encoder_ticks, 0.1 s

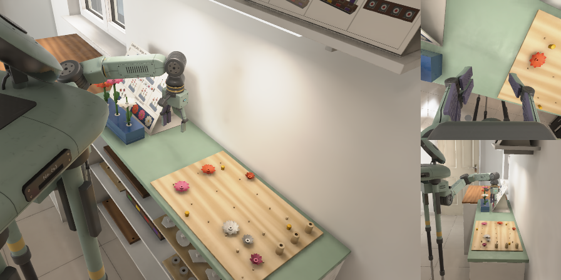R joints -34 108 73 107 68 100 120, 636 -172 161, 0 0 -100, -29 -96 0, 70. Torso joints 613. Base. Camera -362 -563 878, 78 19 -59, 29 -95 7
1657,3278,2883,3264,2820,3185,3410,70,613,0,0,2048

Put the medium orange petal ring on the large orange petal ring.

1736,3267,2917,3263,2838,3155,3413,70,612,0,0,2048
